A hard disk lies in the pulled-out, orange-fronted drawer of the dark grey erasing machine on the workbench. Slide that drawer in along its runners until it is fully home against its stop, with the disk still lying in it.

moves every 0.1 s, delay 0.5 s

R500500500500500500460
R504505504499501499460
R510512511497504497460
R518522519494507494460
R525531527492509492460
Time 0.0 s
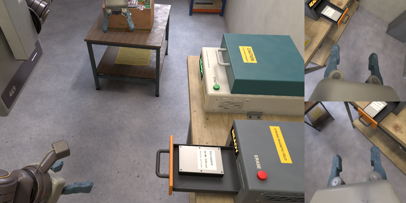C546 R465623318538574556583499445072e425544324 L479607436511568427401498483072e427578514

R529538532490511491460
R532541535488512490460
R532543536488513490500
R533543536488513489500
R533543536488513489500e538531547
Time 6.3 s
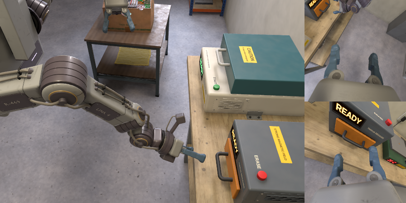C546 R539663356588548495530438428072e461583348 L479607436511568427401497483072e427578514

hold
hold
hold
hold
hold
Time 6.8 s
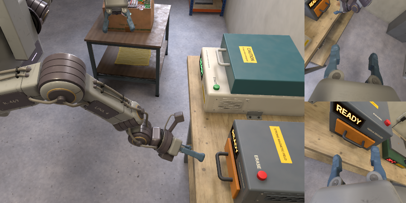C546 R539662356587548495530438428072e461583349 L479607436511568427401498483072e427578514

hold
hold
hold
hold
hold
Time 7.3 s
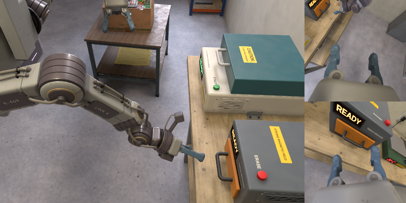C546 R539662356587548495530438428072e461583349 L479607436511568427401498483072e427578514

done
